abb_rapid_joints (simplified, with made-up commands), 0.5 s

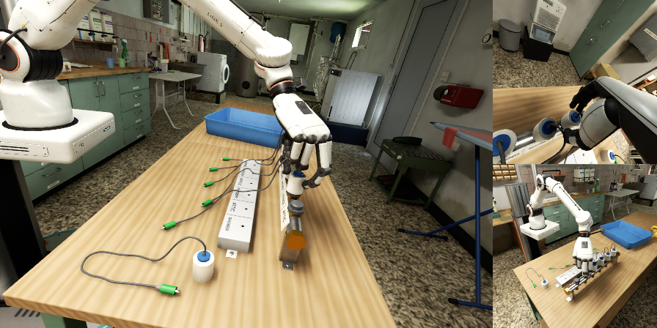R joints 9 40 80 -55 47 63, 781 -201 165, 0 -1 -100, 56 -83 1, 53, tips 21 29 176, 34 103 178, 8 103 178, -14 58 91, -31 56 82. Torso joints 501. Base. Camera 577 -721 421, 12 90 -42, 99 -7 12
MoveAbsJ [9.2,40.2,79.7,-55.0,47.3,62.6], v10, fine, tool0;
g_MoveTo 52.7;
Set_thumb [20.9,29.3,176.2];
Set_index [33.5,103.2,177.9];
Set_middle [8.4,103.3,177.6];
Set_ring [-13.9,58.0,90.6];
Set_little [-31.0,56.3,82.3];
Set_torso [501.3];
Set_base [0.0,0.0,0.0];

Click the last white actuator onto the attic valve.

MoveAbsJ [9.8,35.4,78.9,-52.2,51.9,55.3], v150, fine, tool0;
g_MoveTo 52.8;
Set_thumb [20.9,29.4,176.2];
Set_index [33.5,103.3,177.8];
Set_middle [8.4,103.2,177.6];
Set_ring [-13.9,57.1,93.5];
Set_little [-29.9,55.3,84.1];
